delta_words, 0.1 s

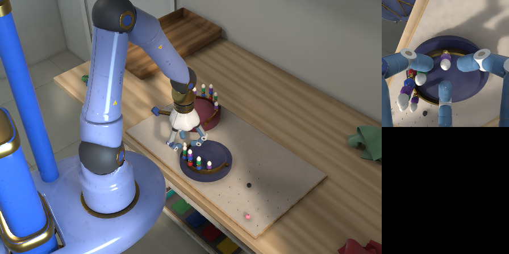R -29 1058 1060, 0 100 0, 71 0 71, 33, tips 0 -25 132, 21 12 132, -21 12 132. Base. Camera 1141, -1 68 73, 100 1 0

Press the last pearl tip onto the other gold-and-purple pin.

R left 1 up 33 tipaway 0t500500500i499500500m500499500
